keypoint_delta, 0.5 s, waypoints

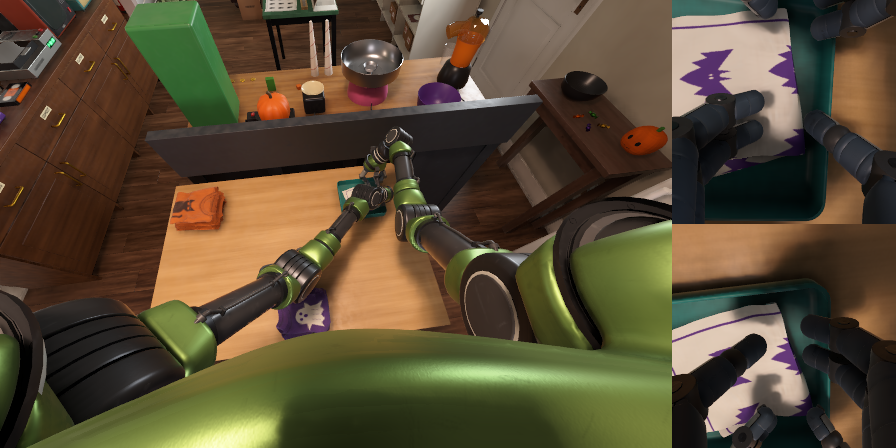R 158 803 602, 5 100 4, 99 -5 12, 24, tips 0 -21 146, 12 20 147, -12 20 146. L 167 807 522, 0 86 50, 99 -7 13, 28, tips 0 23 146, 12 -22 147, -12 -22 147. Base. Camera 862, 0 90 44, 100 0 0

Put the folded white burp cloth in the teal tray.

R507464498502502499510498501t500499500i500500500m500500500 L488450470499499499509501501t500499500i500500500m500500500 B500501500
